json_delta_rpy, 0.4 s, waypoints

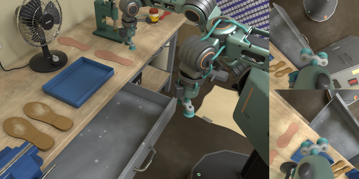R 504 -499 993, -1 0 -100, -22 98 0, 40. L 459 13 1086, 0 0 -100, 0 100 0, 40. Camera 724 447 1599, -18 -72 -67, -97 25 0

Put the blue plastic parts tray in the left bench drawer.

{"right": {"position": {"x": 123.2, "y": -20.4, "z": -89.4}, "rotation": {"roll": -0.2, "pitch": -0.4, "yaw": 23.0}}, "left": {"position": {"x": -0.3, "y": 0.0, "z": 0.2}}}
